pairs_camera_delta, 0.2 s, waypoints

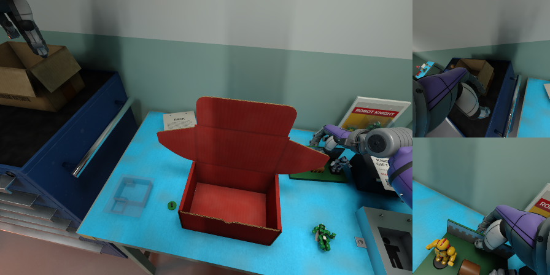R 361 39 662, -25 58 78, 10 -78 61, 9, tips 16 35 125, 24 59 125, 6 58 125, -10 40 66. L -360 -193 433, 10 76 65, 64 45 -63, 34, tips 15 -22 124, 23 -71 126, 6 -71 125, -10 -40 66. Base. Head -8 47. Camera 556, 0 -68 -73

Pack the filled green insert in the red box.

R: position x=+0 y=+0 z=+0 grip=-9 thumb thumb_x=-1 thumb_y=+5 thumb_z=+0 index index_x=+0 index_y=-5 index_z=+0 middle middle_x=+0 middle_y=-5 middle_z=+0 ring ring_x=+0 ring_y=+0 ring_z=+0 | L: position x=+0 y=+0 z=+0 grip=-1 thumb thumb_x=+0 thumb_y=+0 thumb_z=+0 index index_x=+0 index_y=+0 index_z=+0 middle middle_x=+0 middle_y=+0 middle_z=+0 ring ring_x=+0 ring_y=+0 ring_z=+0 | base forward=+0 left=+0 turn_left=+0.0
